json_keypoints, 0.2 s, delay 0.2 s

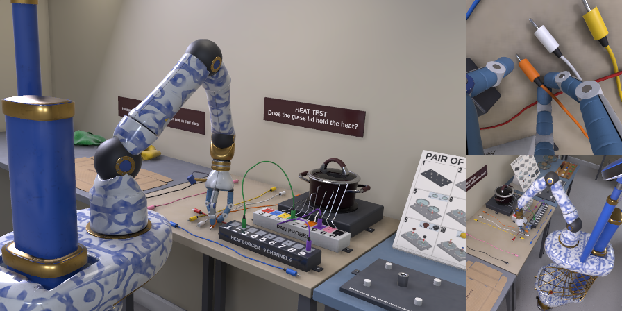R 429 -59 22, -20 -6 -98, 94 28 -21, 26, tips 0 -46 147, 7 4 147, -7 5 147. Base. Camera -822 -814 590, 84 48 -24, 50 -87 4
{"arm": {"points": [453.0, -51.8, 139.0, 407.3, -65.4, 26.5, 450.7, -52.2, 16.8], "thumb": [0.0, -46.4, 147.1], "index": [7.5, 3.8, 147.1], "middle": [-7.4, 4.7, 147.0]}, "base": [0.0, 0.0, 0.000]}

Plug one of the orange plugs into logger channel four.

{"arm": {"points": [515.4, -33.5, 114.1, 417.6, -63.0, 47.2, 448.0, -53.8, 14.3], "thumb": [0.0, -46.4, 146.6], "index": [6.8, 3.6, 146.8], "middle": [-7.1, 4.4, 146.6]}, "base": [-0.1, 0.1, 0.000]}
